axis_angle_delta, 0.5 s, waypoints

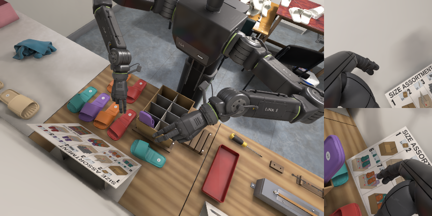R 519 -64 1029, 6 3 -100, 72 69 6, 81, tips 12 -8 104, 20 86 105, 5 86 105, -9 34 55, -18 33 50. L 566 199 1226, 37 -45 -81, -90 4 -43, 81, tips 13 10 103, 20 -89 105, 6 -89 105, -8 -34 55, -18 -32 50. Base. Camera 759 282 1690, -44 -26 -86, -65 75 11

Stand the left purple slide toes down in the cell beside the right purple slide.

right position: 1.4 -13.4 -6.3; rotation: -0.10 -0.12 0.99 37.2; gripper: 8.0; thumb: 0.0 0.0 0.0; index: 0.0 0.0 0.0; middle: 0.0 0.0 0.0; ring: 0.0 0.0 0.0; little: 0.0 0.0 0.0
left position: 0.0 -0.1 0.0; thumb: 0.0 0.0 0.0; index: 0.0 0.0 0.0; middle: 0.0 0.0 0.0; ring: 0.0 0.0 0.0; little: 0.1 0.0 -0.1
base: 0.0 0.0 0.0
